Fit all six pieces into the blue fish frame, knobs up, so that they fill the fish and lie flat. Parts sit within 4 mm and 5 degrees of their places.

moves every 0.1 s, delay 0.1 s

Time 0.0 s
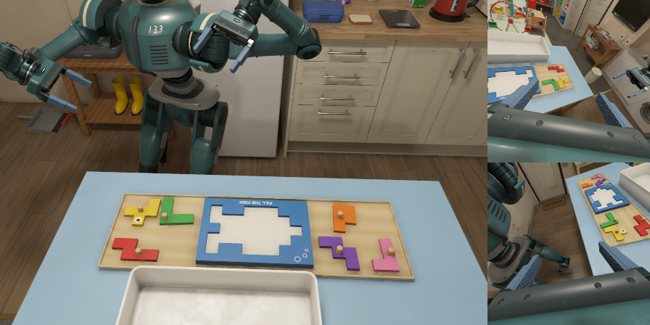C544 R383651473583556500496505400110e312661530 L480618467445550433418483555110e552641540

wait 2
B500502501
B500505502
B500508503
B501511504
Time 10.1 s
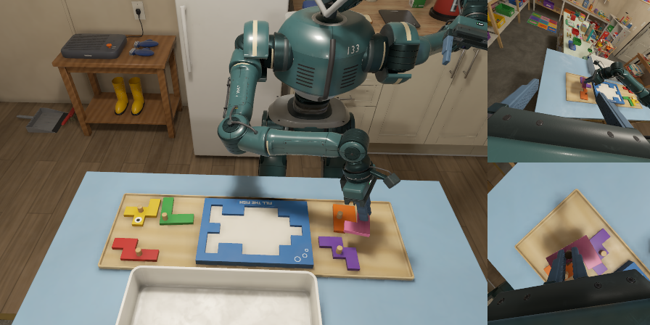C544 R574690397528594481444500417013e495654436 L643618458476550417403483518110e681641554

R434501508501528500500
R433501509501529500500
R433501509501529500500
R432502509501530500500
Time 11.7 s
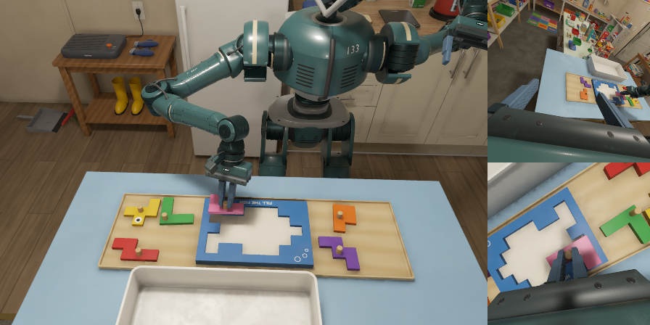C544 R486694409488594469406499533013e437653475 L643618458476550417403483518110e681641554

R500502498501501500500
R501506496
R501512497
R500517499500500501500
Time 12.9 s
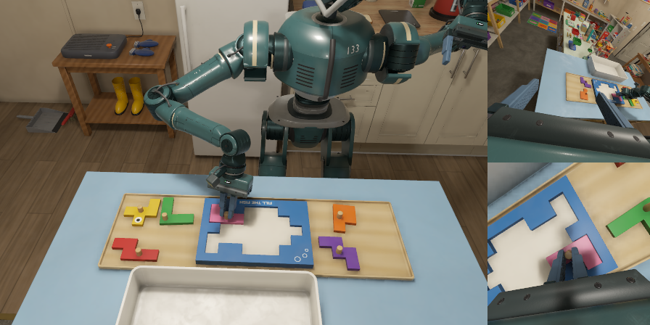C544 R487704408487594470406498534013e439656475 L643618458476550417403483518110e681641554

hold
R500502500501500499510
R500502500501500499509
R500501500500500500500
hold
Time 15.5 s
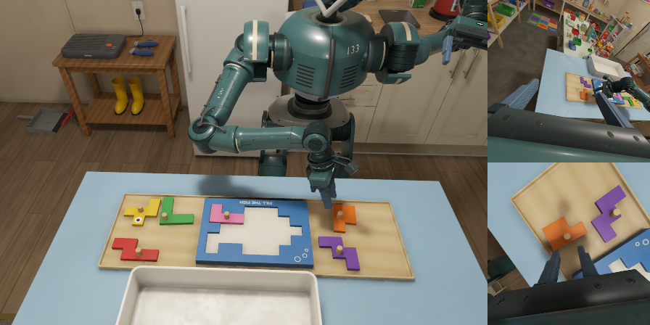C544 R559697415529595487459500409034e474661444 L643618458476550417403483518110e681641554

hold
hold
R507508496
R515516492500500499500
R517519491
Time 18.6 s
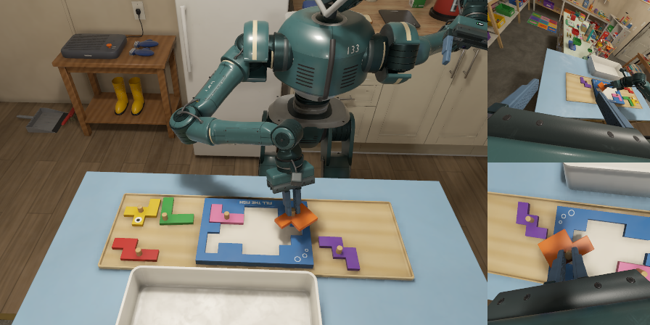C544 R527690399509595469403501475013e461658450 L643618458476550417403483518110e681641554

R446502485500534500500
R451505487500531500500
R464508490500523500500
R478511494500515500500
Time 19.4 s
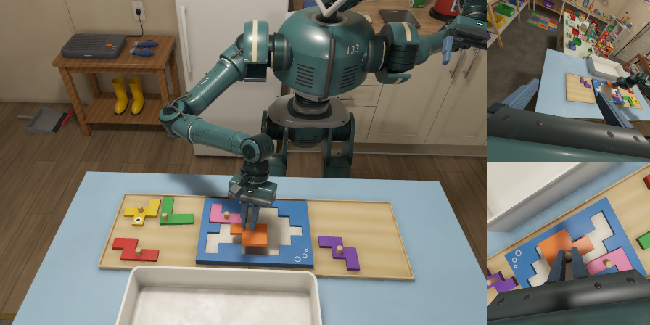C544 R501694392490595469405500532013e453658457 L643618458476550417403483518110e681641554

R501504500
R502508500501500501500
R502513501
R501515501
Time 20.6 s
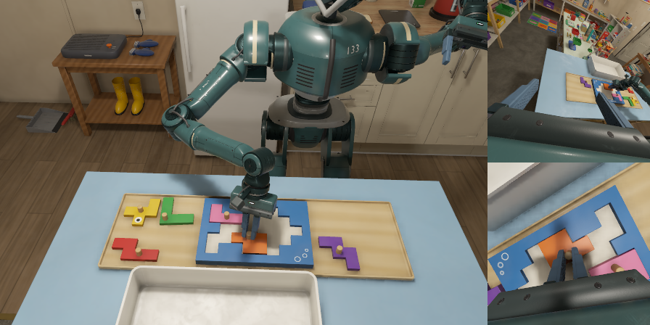C544 R502705392489595470405499532013e454662458 L643618458476550417403483518110e681641554

R500502499500500500510
R500502499500500500509
R500500500
hold
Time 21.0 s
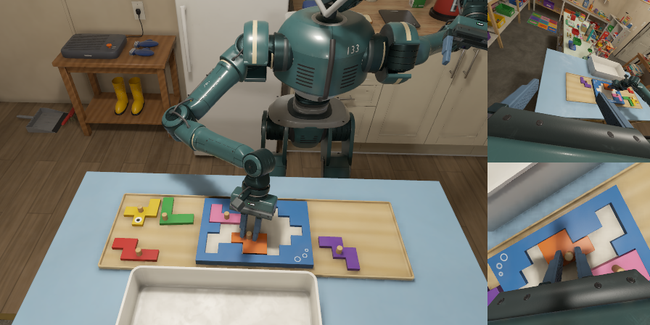C544 R502705391489595470405499532022e454662458 L643618458476550417403483518110e681641554

hold
hold
R500490500
R502479500
R511474499500501500500
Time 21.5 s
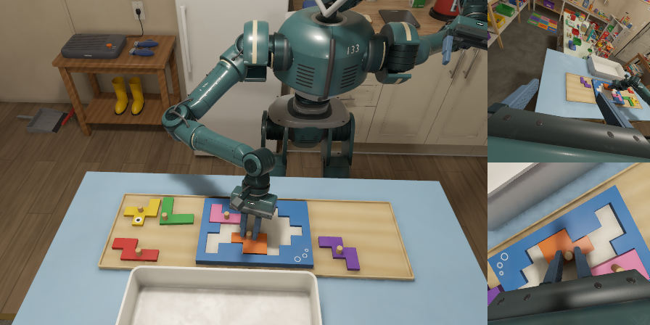C544 R502704391489595470405499532022e454661458 L643618458476550417403483518110e681641554

R524477499500502500512
R541483498
R555491499499502500500
R562496499499503500500
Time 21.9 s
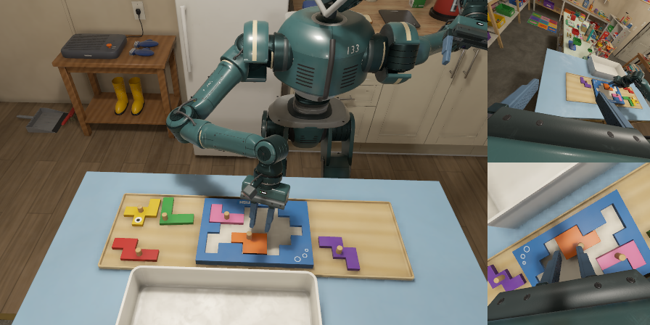C544 R512694391489595470406499534034e460659451 L643618458476550417403483518110e681641554

R562499498499503500500e547496474
R562501498499503500500e547488476
R562503498499503499500e550489480
R558505498499503499500
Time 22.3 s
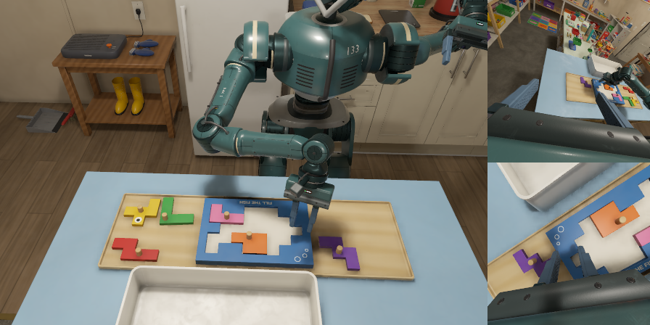C544 R538694390487594470407499538034e481657440 L643618458476550417403484518110e681641553

R552507498499502500500
R538508499499501500500
R525507499
R511504500
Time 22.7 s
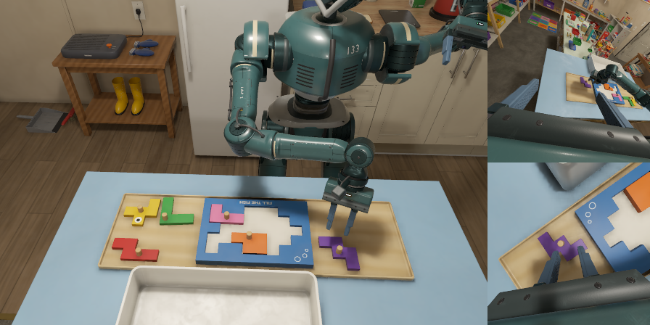C544 R559696390486594469409500541034e500656436 L643618458476550417403483518110e681641553

R503501500
hold
hold
R497509493
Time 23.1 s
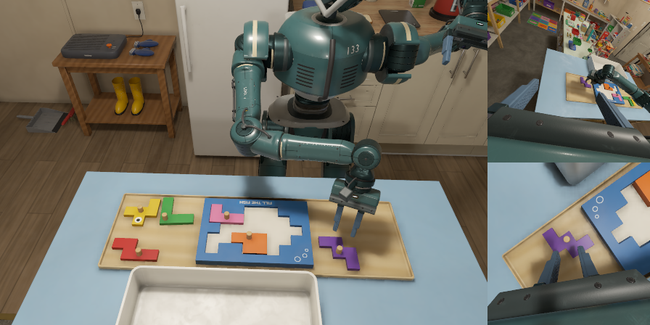C544 R563697390486594469409500541034e503656436 L643618458476550417403483518110e681641553

R494517486
R493521484
R494519486
R496516491
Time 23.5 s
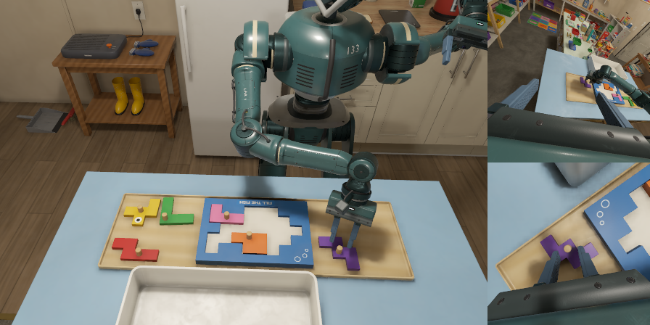C544 R561703385486594469409500541034e503658437 L643618458476550417403483518110e681641553

R498511496
hold
R500501499
R500500499500500500466
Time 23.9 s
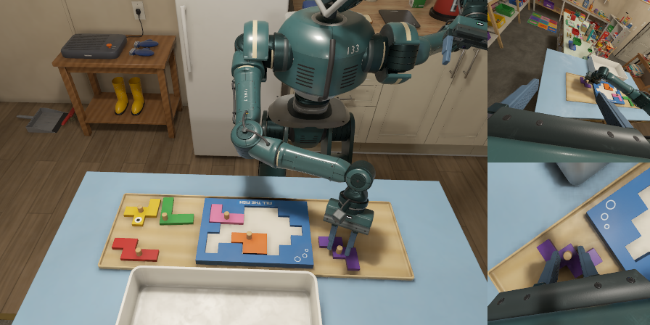C544 R560708383486594469409500541034e503659437 L643618458476550417403483518110e681641553

hold
hold
hold
hold
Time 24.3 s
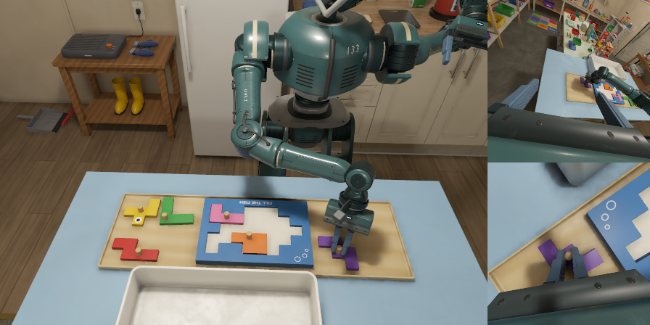C544 R560708383486594469409500541015e503659437 L643618458476550417403483518110e681641553

hold
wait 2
R500490501
R499480501
R495470501500497500500
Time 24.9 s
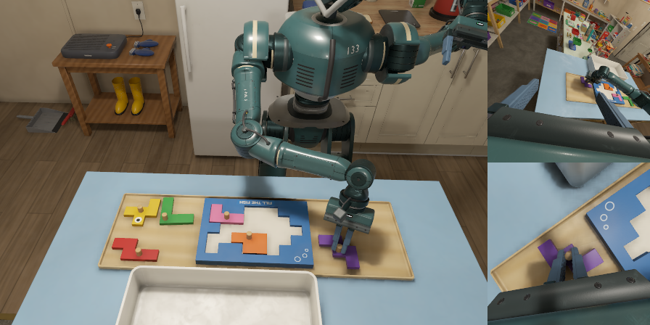C544 R560707383486594469409500541013e503659437 L643618458476550417403483518110e681641553

R488466502500492500500
R473470503500483501500
R458479505500475501500
R449489507501470501500
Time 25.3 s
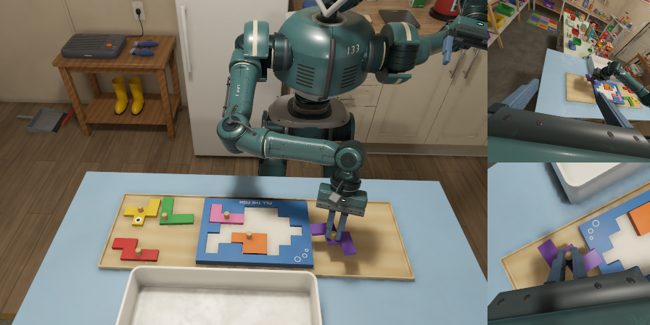C544 R552693384492594467403500524013e494653436 L643618458476550417403483518110e681641553

R446496508501467500500
R446500508501466500500
R445501508500466501500
R445500508500466501500
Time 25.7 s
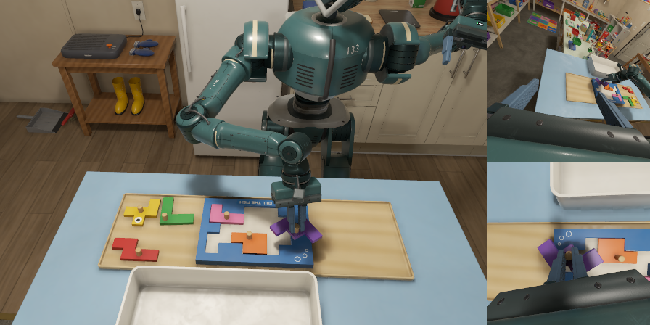C544 R529691387509594467403501476013e467652445 L643618458476550417403483518110e681641553

R445501508500466501500
R446500508500466501500
R445501509500466501500
R447503509500467501500
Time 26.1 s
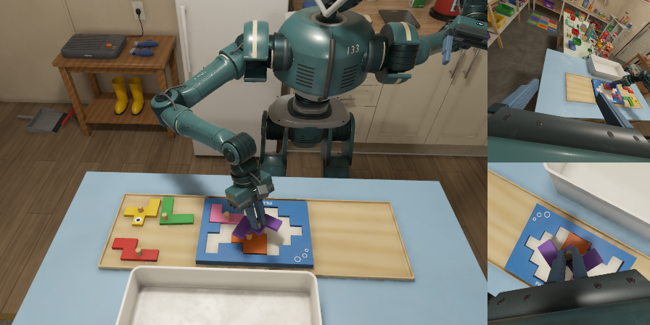C544 R506690390523594475427500432013e448650459 L643618458476550417403483518110e681641553

R452506508500471501500
R465509505500478501500
R479511503500487501500
R491507501500494501500
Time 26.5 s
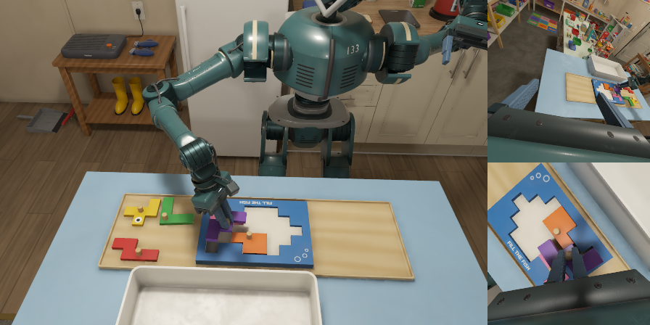C544 R488693393531594486457501410013e440649469 L643618458476550417403483518110e681641553

hold
R500500500
R500500500
hold
R502503498501499500500
R504506496502499499500
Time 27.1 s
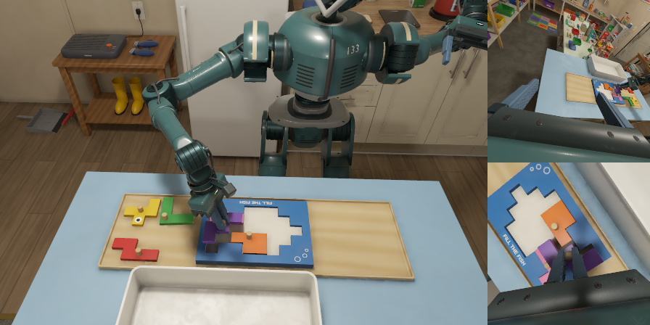C544 R487695394531594487459500409013e440649469 L643618458476550417403483518110e681641553

R503512497
R501517499501500500500
R500517500
R500512500
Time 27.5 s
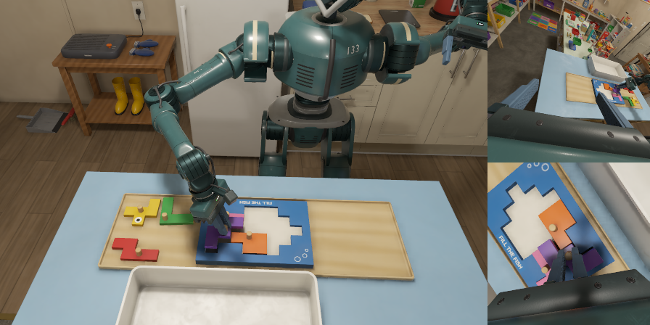C544 R488699392532594489460503408013e441651467 L643618458476550417403483518110e681641553

R500509500
R500507500
R500506500
R499504500
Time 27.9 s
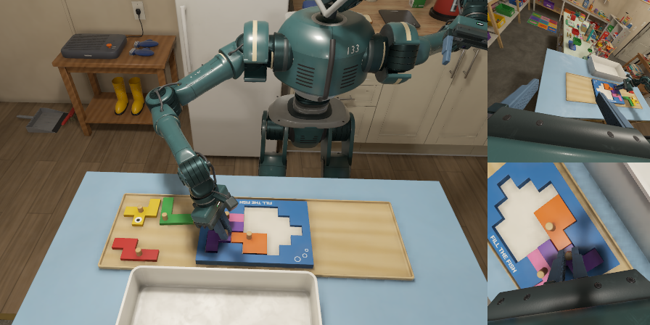C544 R488704392532594489460503408013e442653468 L643618458476550417403483518110e681641553

R499503500
hold
hold
R500502500501500500510
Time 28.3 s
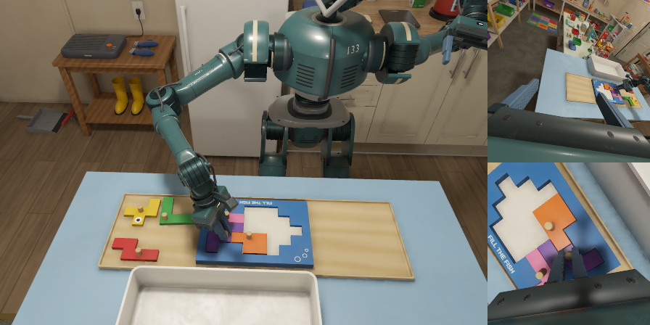C544 R488705392532594488461502408013e442653468 L643618458476550417403483518110e681641553

R500502500501500500509
hold
hold
hold
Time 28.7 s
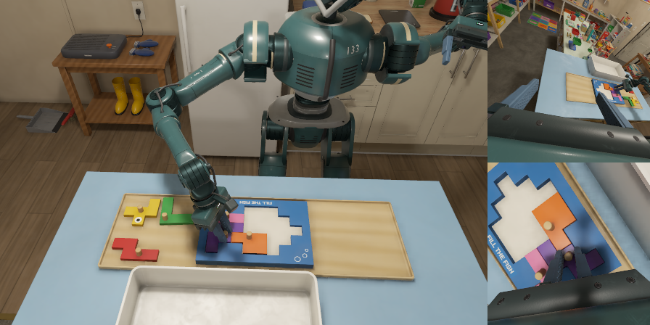C544 R488705392532594489461503408022e442653468 L643618458476550417403483518110e681641553

hold
R499489500
R498478501500501500500
R488473506500503500500
R476475512500505501512
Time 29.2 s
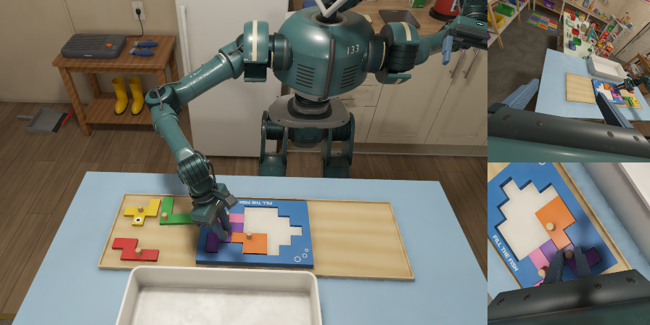C544 R487700393532594489460503408022e441652468 L643618458476550417403483518110e681641553

R457482519500509501500
R444492525500512501500
R438499528500513501500
R438501528500513502500
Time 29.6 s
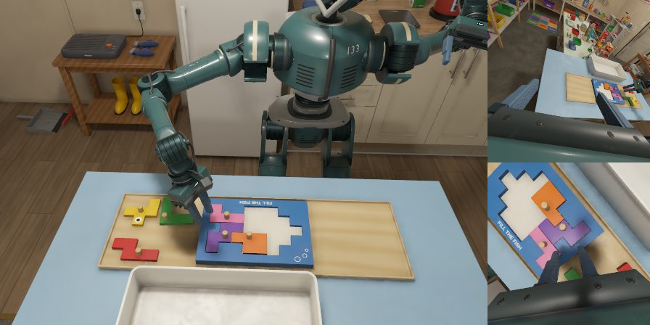C544 R471693400529595485449502414034e434646480 L643618458476550417403483518110e681641553

R441505527501513502500
R445508525501512502500
R458510519500509501500
R472510512500505501500
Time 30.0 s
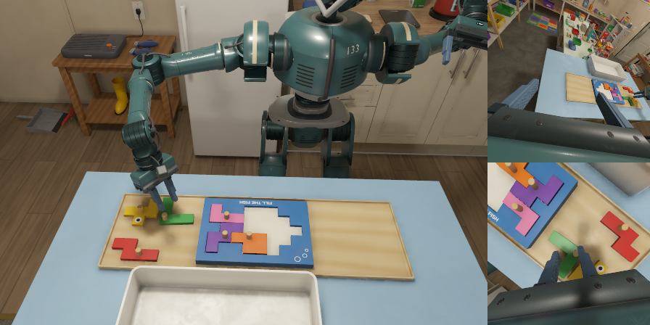C544 R446694411523595480434500425034e428640497 L643618458476550417403483518110e681641553

R487506505
R496502501500501500500
hold
hold
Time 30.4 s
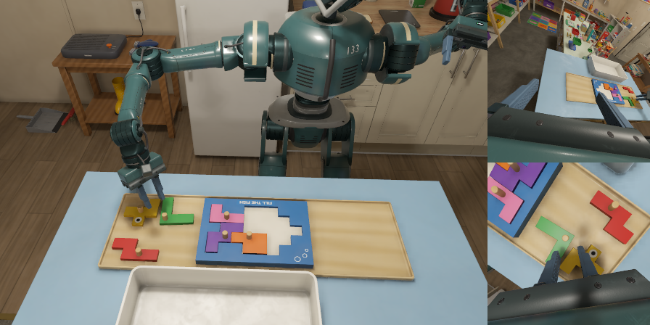C544 R438697414521595479430500428034e427638500 L643618458476550417403483518110e681641553

R508508496
R515516492501500501500
R515520490
R512519490
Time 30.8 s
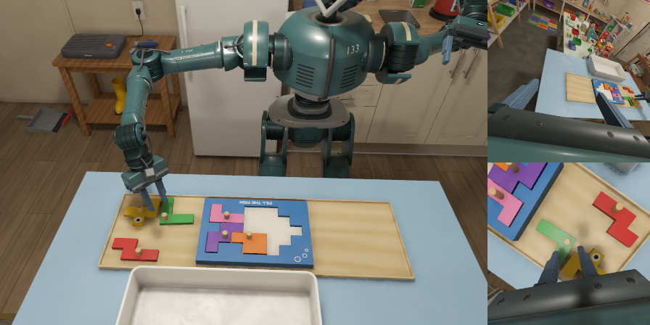C544 R440699414521595479430500429034e427640499 L643618458476550417403483518110e681641553

R507515494
R504510497
hold
hold
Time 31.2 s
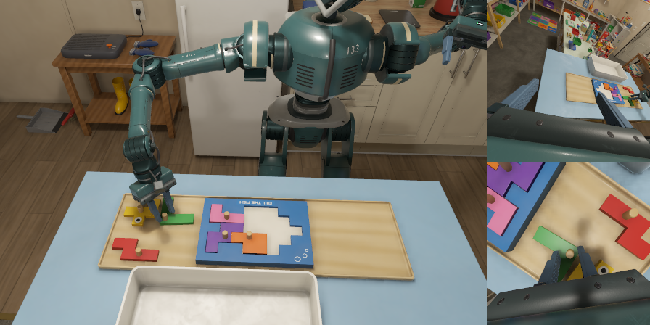C544 R444706410520596480430500429034e428643495 L643618458476550417403483518110e681641553

hold
R500500500500500500466
hold
hold
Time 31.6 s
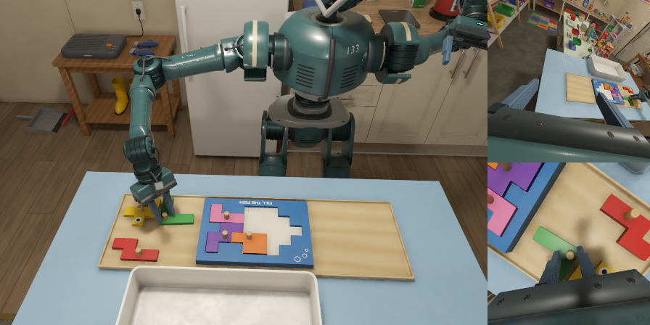C544 R445707410520596480430500429027e428643495 L643618458476550417403483518110e681641553

hold
hold
hold
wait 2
R500490500
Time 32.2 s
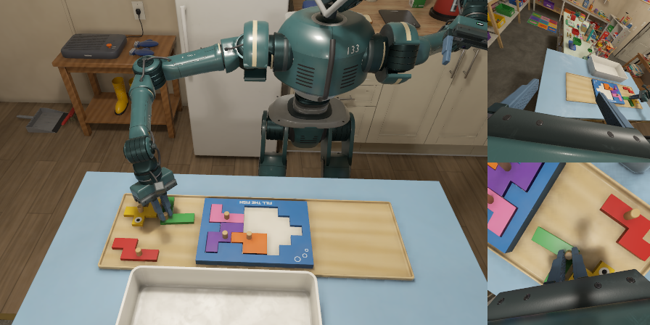C544 R445707410520596480430500429014e428643495 L643618458476550417403483518110e681641553

R501480500
R505470500500504500500
R513466500500510499500
R525470501500520499500
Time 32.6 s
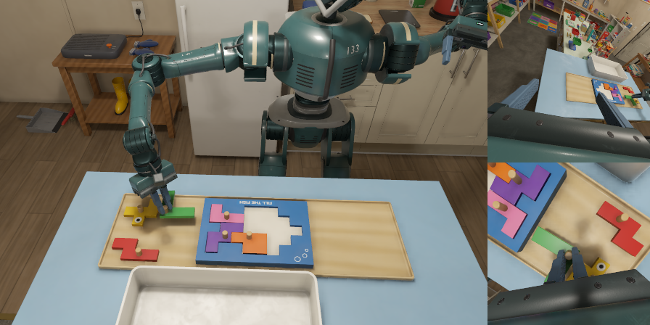C544 R446698410519596479427500432014e428642496 L643618458476550417403483518110e681641553

R535478502500528499500
R541489503500532499500
R543495503500534499500
R544499503501535499500
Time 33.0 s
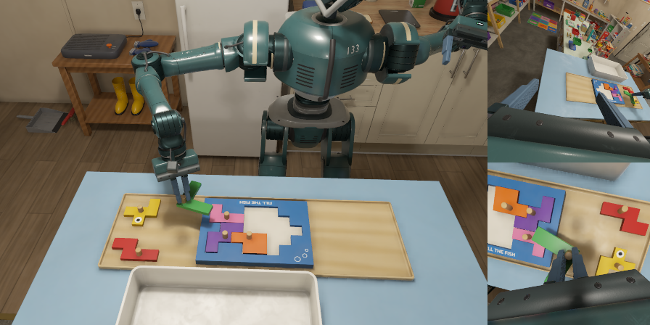C544 R461690411509596473406499466014e428640496 L643618458476550417403483518110e681641553

R544500503501536499500e507509473
R543500503500535499500
R542499504500535499500
R542500505501535498500
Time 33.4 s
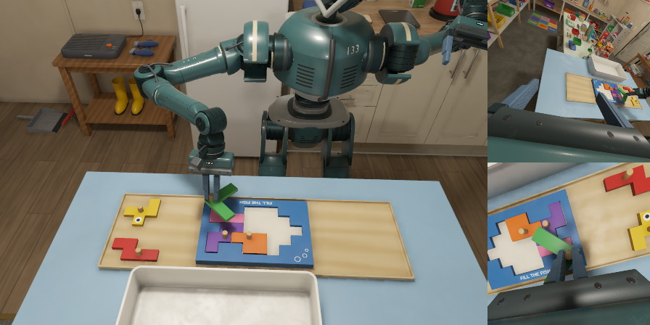C544 R477690412496596471401499511014e431644485 L643618458476550417403483518110e681641553

R542501505501535499500
R541503504501533499500
R536505504500530499500e529509463
R527509504500522499500e521501474
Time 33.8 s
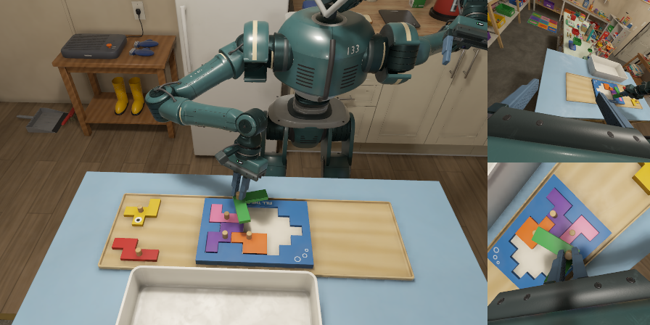C544 R497691414482596478421500562014e442651466 L643618458476550417403483518110e681641553

R517510503500514500500e513497484
R508507501500507500500e505498493
Re503499497
R500501500
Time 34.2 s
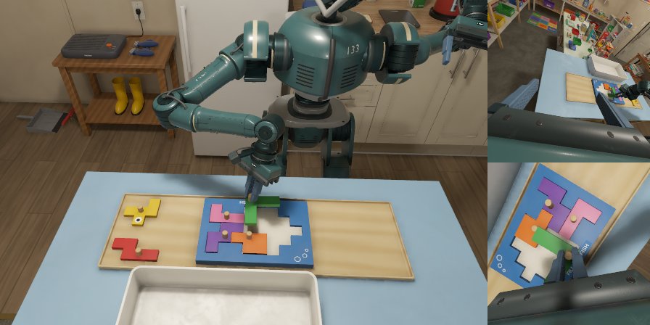C544 R503694415478596481434500575014e449651458 L643618458476550417403483518110e681641553

hold
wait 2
R499504501501501500500
R498508501501502501500
R498513501
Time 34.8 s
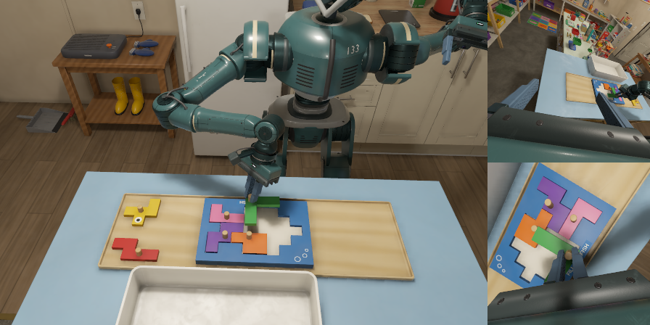C544 R503695415478596482434499575014e449651459 L643618458476550417403483518110e681641553

R499516500
R499515500
R500513500
R500509500
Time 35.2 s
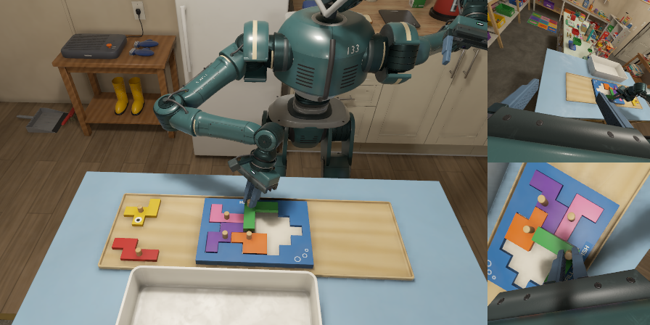C544 R502701416477596483435498576014e449654459 L643618458476550417403483518110e681641553

R500507500
R500506500
R500505500
hold
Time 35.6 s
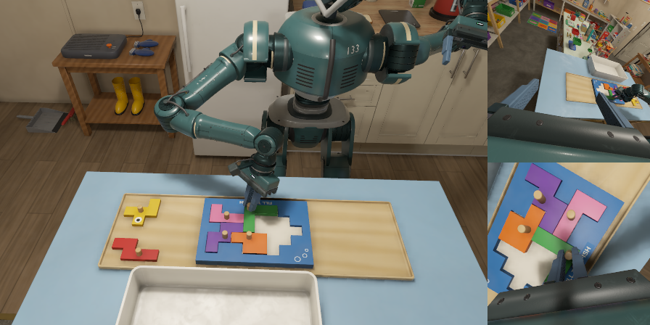C544 R502704416477596483435498576014e449655460 L643618458476550417403483518110e681641553

hold
R500502500500500500510
R500502500500500500509
hold
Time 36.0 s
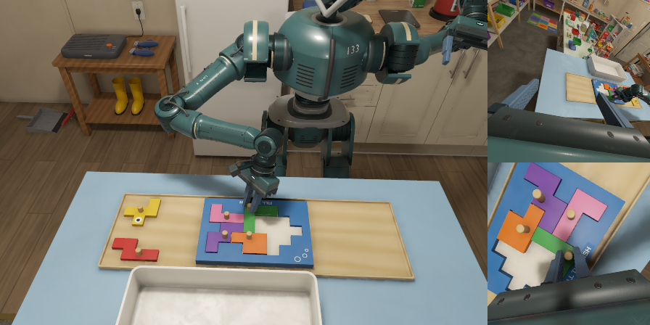C544 R502705416477596483435498576020e449655460 L643618458476550417403483518110e681641553

hold
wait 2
R500489500
R498479500
R489475500500503500500
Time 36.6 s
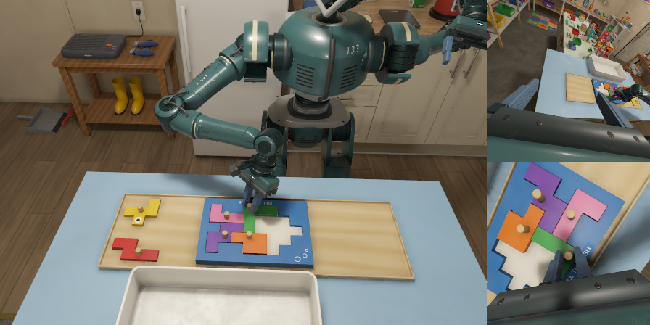C544 R502703416477596483435498576023e449655460 L643618458476550417403483518110e681641553

R477478501500506500512
R461484501500510500500
R447492501500513501500
R441497501499514501500
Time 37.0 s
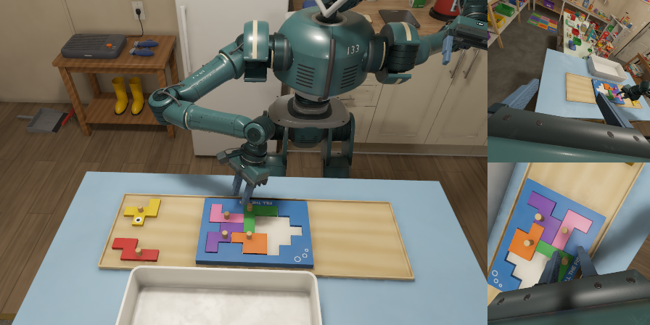C544 R493694416476596484442499581035e444650464 L643618458476550417403483518110e681641553

R439500502499514500500
R438500502499515500500
R439500502500515501500
R439501502500514501500e488489527
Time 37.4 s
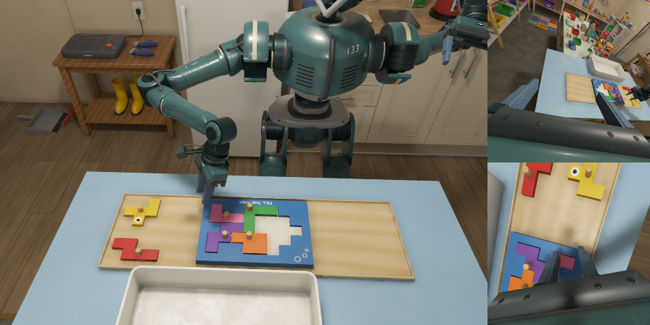C544 R467693416472595489461499592035e434646479 L643618458476550417403483518110e681641553

R439503501499514501500e490488524
R443506502499514502500
R450508502499512502500
R463508501500509501500
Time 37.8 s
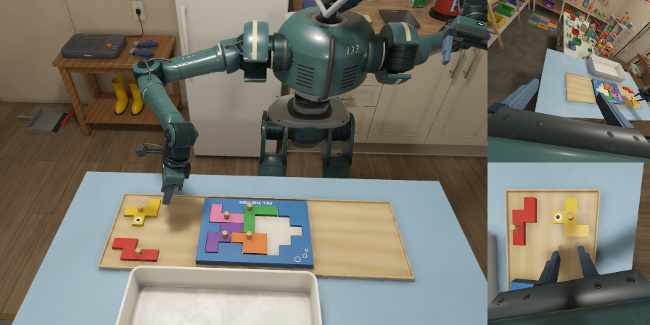C544 R445694417470595494478500598035e430642489 L643618458476550417403483518110e681641553

R477507501500506500500
R489504500
hold
hold
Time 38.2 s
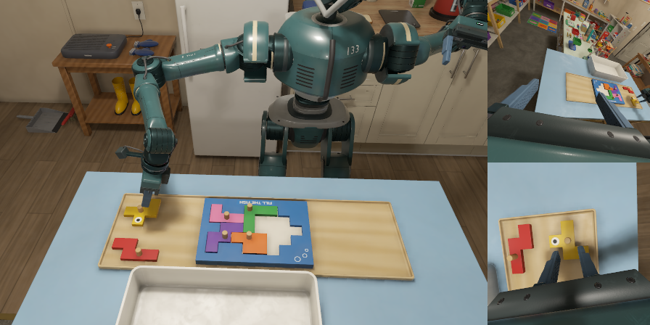C544 R431697418468595498490499600035e429641491 L643618458476550417403483518110e681641553

hold
hold
R494507499500500501500
R488515499499500501500
R487519499
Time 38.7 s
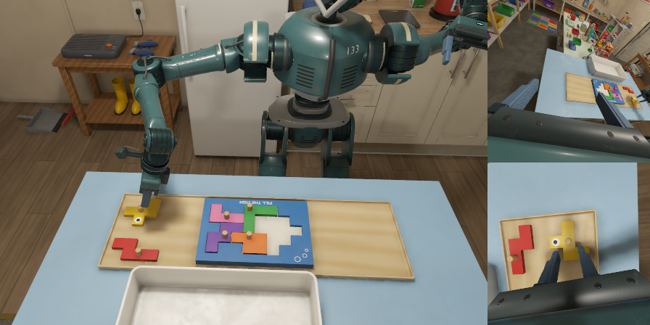C544 R429698417468595497490499600035e429642491 L643618458476550417403483518110e681641553

R488518499
R493514499
R496510500
R498505500
